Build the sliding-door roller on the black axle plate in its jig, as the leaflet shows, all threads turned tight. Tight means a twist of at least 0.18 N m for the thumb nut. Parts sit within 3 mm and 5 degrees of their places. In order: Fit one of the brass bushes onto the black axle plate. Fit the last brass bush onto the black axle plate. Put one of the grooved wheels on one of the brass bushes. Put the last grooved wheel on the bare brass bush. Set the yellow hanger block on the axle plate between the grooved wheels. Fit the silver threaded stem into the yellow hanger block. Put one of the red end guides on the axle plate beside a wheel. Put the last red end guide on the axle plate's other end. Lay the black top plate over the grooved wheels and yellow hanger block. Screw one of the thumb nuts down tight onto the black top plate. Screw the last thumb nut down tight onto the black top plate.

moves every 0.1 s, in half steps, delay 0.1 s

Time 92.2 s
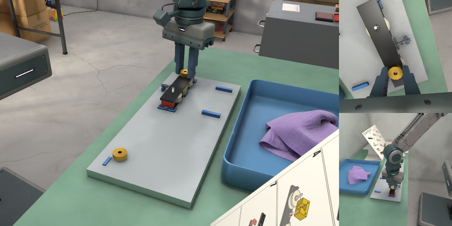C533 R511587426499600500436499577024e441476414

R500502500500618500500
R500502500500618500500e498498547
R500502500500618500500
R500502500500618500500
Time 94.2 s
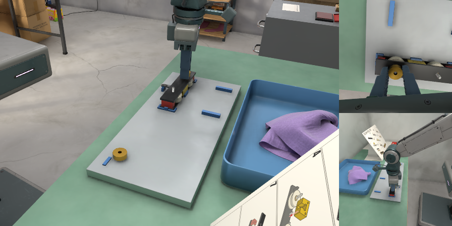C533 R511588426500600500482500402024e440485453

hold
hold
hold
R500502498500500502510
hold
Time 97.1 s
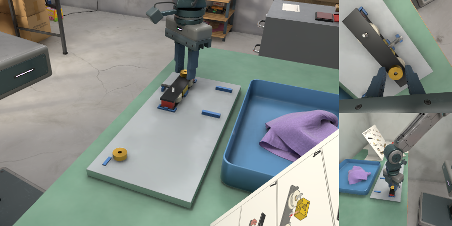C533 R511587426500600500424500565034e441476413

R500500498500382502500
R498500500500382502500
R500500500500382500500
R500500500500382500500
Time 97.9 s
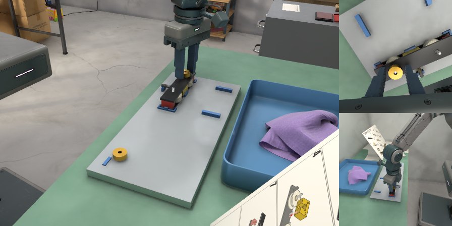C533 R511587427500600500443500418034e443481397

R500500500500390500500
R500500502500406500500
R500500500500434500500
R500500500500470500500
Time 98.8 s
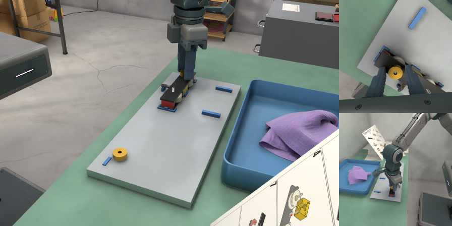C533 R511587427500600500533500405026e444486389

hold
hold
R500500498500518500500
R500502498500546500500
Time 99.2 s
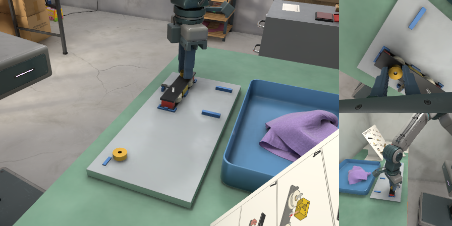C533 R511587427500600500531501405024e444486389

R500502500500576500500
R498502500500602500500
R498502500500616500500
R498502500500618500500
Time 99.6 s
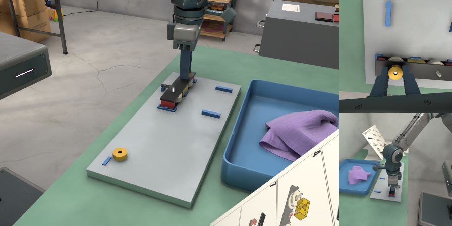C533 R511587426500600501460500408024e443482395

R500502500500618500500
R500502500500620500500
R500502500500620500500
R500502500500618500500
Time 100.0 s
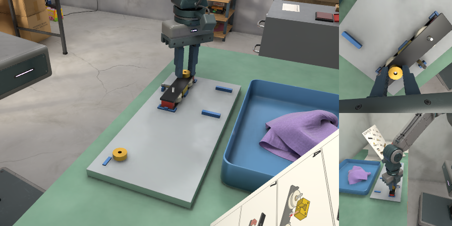C533 R511587426500600501404500474024e442478403

R500502500500618500500
R500502500500620500500
R500502500500620500500
R500502500500618500500e498494547
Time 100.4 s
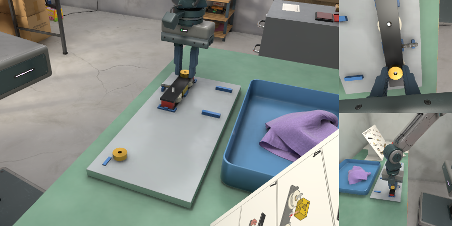C533 R511587426500600501413500549024e442477410

R500502500500618500500
R500502500500620500500
R500502500500620500500
R500502500500618500500
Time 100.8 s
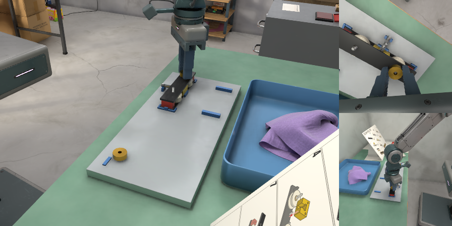C533 R511588426500600500494500600024e441475421

R500502500500618500500
R500502500500620500500
R500502500500620500500
R500502500500618500500
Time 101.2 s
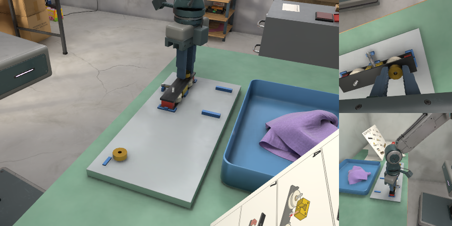C533 R511588426500600500574500567024e440476430

R500502500500618500500
R500502500500620500500
R500502500500620500500
R500502500500618500500
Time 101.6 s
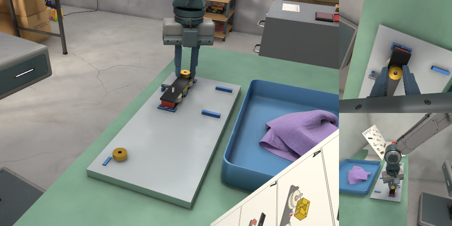C533 R511588426499600500599501485024e440478438

R500502500500618500500
R500502500500618500500
R500502500500620500500e499520545
R500502500500620500500
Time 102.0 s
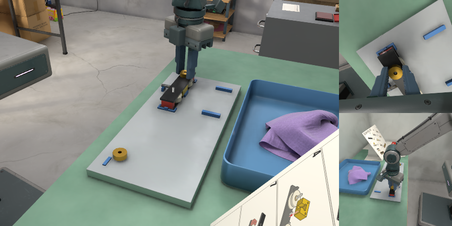C533 R511588426499600500551500414024e440482447

R500502500500610500500
R500502500500594500500
R500502500500566500500
R500502500500530500500
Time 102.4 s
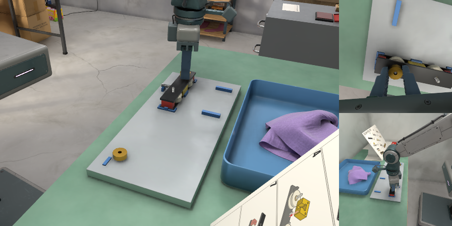C533 R511588426499600500489500401024e440485452

R500502500500508500500
hold
hold
R500502500500498500510
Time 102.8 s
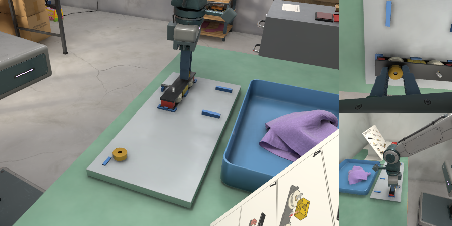C533 R511588426500600500481500402024e440485453

hold
hold
R498500500500500500500
R498498500500484500500
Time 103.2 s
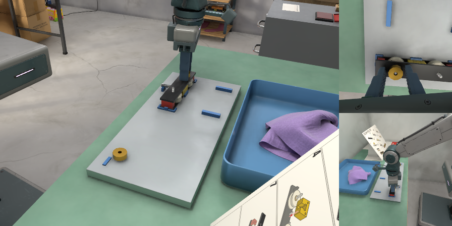C533 R511588426499600500481500402034e440485453

R500498500500454500500
R502498498500424500500
R500498498500400500500
R500498500500386500500
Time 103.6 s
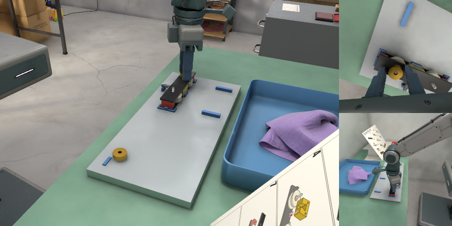C533 R511588426499600500522500402034e440483450

R500500500500382500500
R500500500500382500500
R500500500500382500500
R500500500500384500500
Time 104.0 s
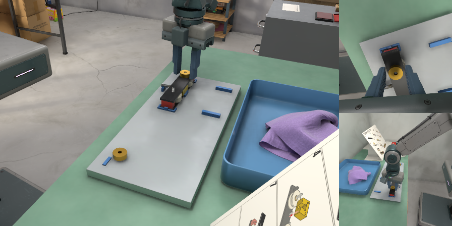C533 R511588426500600499594500465034e440479440

R500500498500384502500
R500500498500382502500
R500498500502382500500
R498498500502382500500
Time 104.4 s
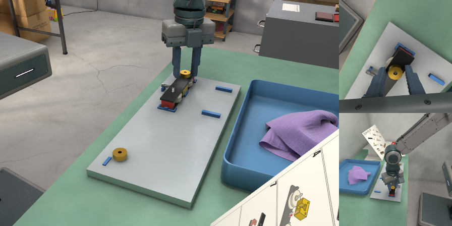C533 R511588426499600500592501540034e441477434

R498500500500382500500e500496469
R500500500500384500500
R500500500500384500500
R500500498500382500500
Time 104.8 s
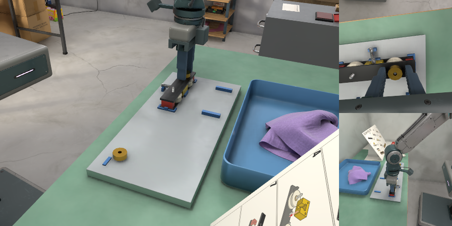C533 R511588426500600500518500598034e441476424

R500500500500382500500
R500500500500382500500
R500500498500382500500
R500500498500382500500
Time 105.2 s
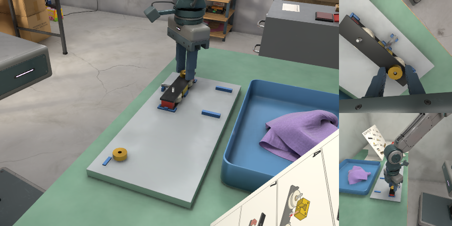C533 R511588426500600500444500583034e441476417

R500500500500384500500
R500500500500384500500
R500500500500382500500
R498500500500382500500
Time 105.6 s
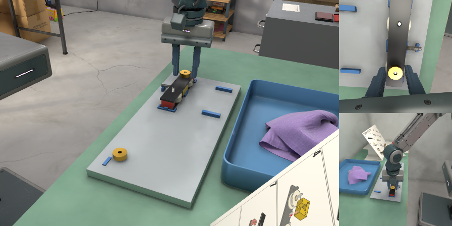C533 R511588426500600500400500499034e442478406

R500500500500382500500
R500500500500382500500
R500500500500384500500
R500500500500392500500
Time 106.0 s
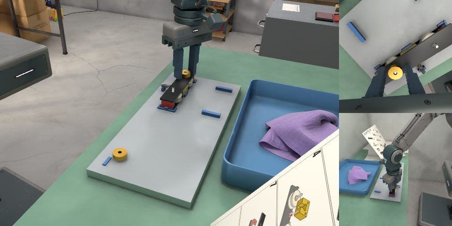C533 R511587426500600500437500422034e443481398

R500500500500406500500
R500500500500434500500
R498500500500470500500
hold
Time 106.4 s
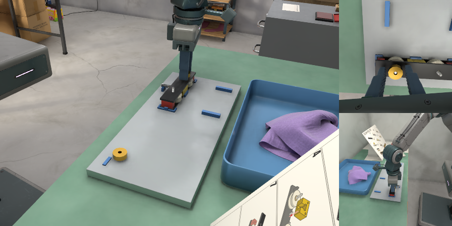C533 R511588426500600500482500402034e443483393

R500500500
hold
R500500500500500500477
hold
hold
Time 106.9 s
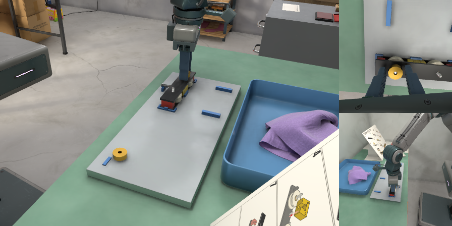C533 R511588426500600500482500402024e443483393

hold
R500500500500516500500
R500502500500546500500
R500502500500578500500
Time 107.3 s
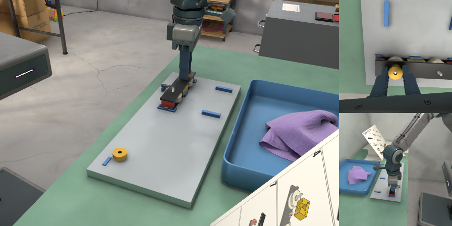C533 R511588426500600500473500404024e443483394

R500502500500600500500
R500502500500614500500
R500502500500618500500
R500502500500618500500
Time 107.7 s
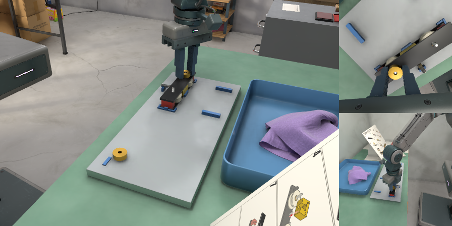C533 R511588427500600500409500459024e442479402

R500502500500618500500
R500502500500618500500
R500502500500618500500
R500502500500620500500
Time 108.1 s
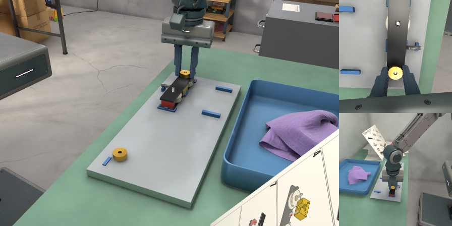C533 R511588426500600500410500544024e442477410

R500502500500620500500e498494547
R500502500500618500500
R500502500500618500500
R500502500500618500500
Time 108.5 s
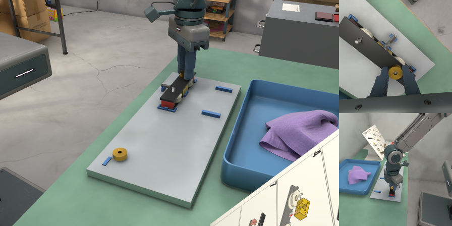C533 R511588426500600500467500594024e441476418

R500500500500618500500
R500500500500618500500
R500502500500618500500
R498502500500618500500
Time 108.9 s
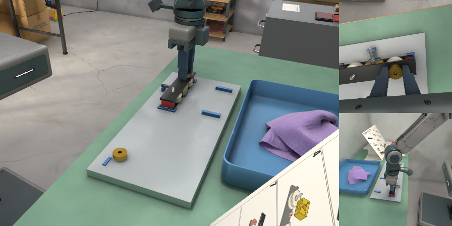C533 R511588426500600500561500579024e441476428

R498502500500618500500
R500502500500618500500
R500502500500618500500
R500502500500618500500
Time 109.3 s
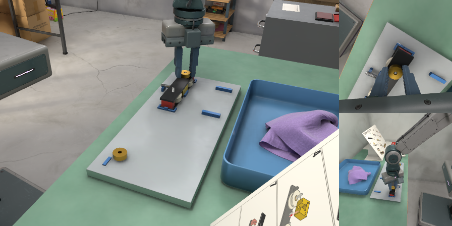C533 R511588426500600500600500503024e440478436

R500502500500618500500
R500502498500620500500
R500502498500620500500
R498502500500612500500e499520543
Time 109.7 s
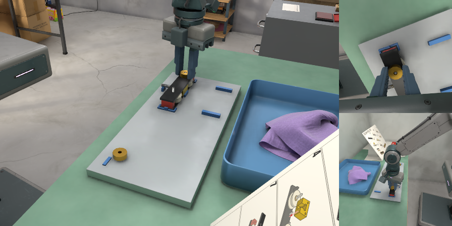C533 R511588426499600500573500432024e440480443

R498502500500602500500
R500502500500584500500
R500502500500562500500
R500500500500540500500
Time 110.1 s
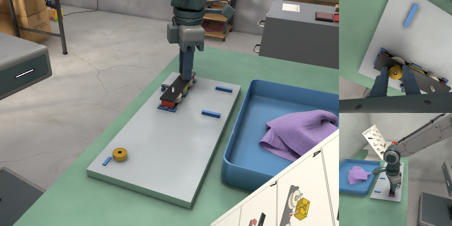C533 R511588426500600500510500400025e440484451

hold
hold
hold
R498500498500502502510
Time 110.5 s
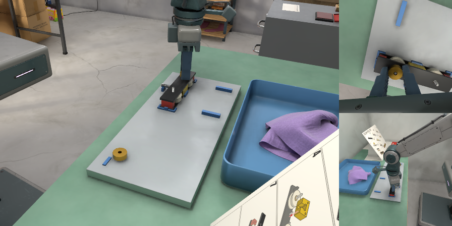C533 R511588426500600500503500400024e440484452

R498500498500502502508
hold
R500500500
R500492500
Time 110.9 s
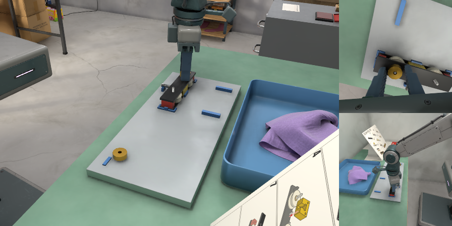C533 R511588426499600500502500400032e440485452

R500480500
R496462491500488498500
R488446474500468498500
R480440453500442500509
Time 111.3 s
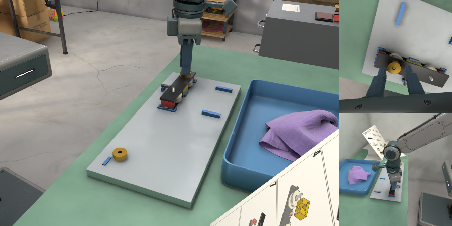C533 R510581424500600500513500401032e437480449

R470448435500418500500
R466462425500404500500
R465474421500400500500
R465484421500398502500
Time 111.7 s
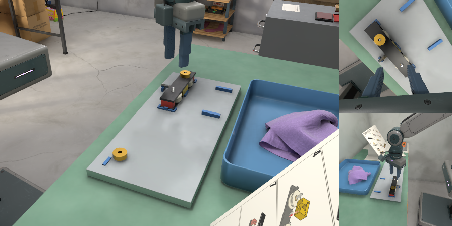C533 R503572408500600500571500430041e432469436

R465490421500398502500
R465494421500398500500
R465498421500400500500
R465504421500400500500
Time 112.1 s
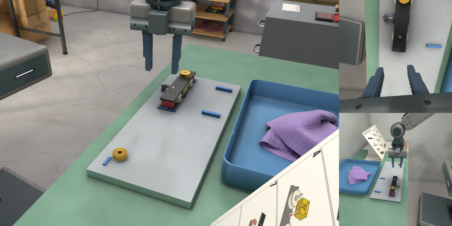C533 R496571392500600500600500498041e428464421

R465510421500398500500
R465516421500398500500
R466520423500398500500
R466530423500400500500
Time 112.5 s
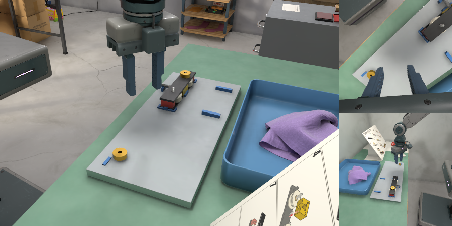C533 R488574375500600500574500567041e425463408

R465542421500400500500
R469552431500412500500e509516443
R477558450500432500500
R486554470500456500500
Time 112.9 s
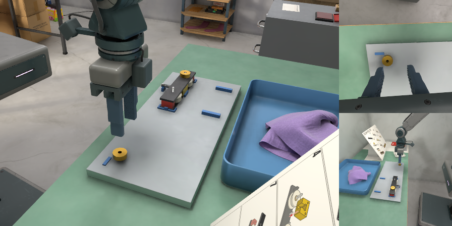C533 R482584361500600501519499598041e427466395

R493542485498480500500
R497526495498494500500
hold
hold
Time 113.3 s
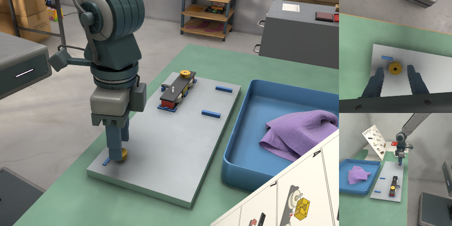C533 R481591359499600500510500600041e429469392

hold
hold
hold
R500504500
R500508500
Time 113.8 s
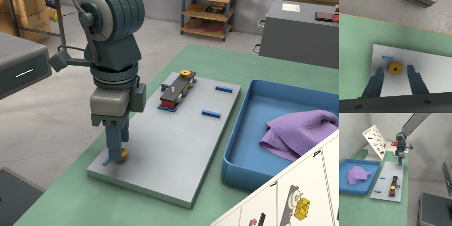C533 R481591359499600500510500599041e429469392

R500512500
R500514500
R500514500
R500512500
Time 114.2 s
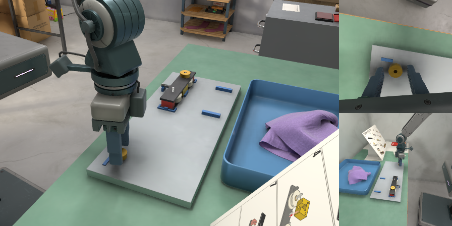C533 R481594359499600500510500599041e430470391

hold
hold
R500500500500500500472
hold
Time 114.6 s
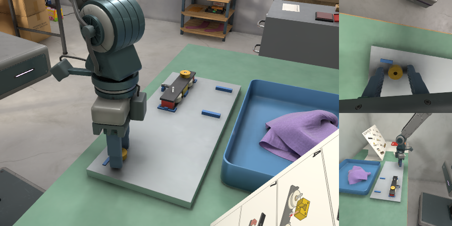C533 R481594359499600500510500599033e431471391

hold
hold
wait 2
R500486502500498500500
R503472505500490500500
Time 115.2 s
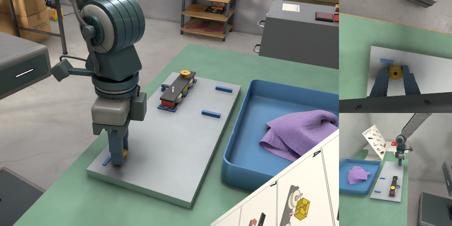C533 R481594359499600500510500600024e430470391

R508462519500466500500
R515462532500440500500
R519466543502422500500
R522474548502410500500
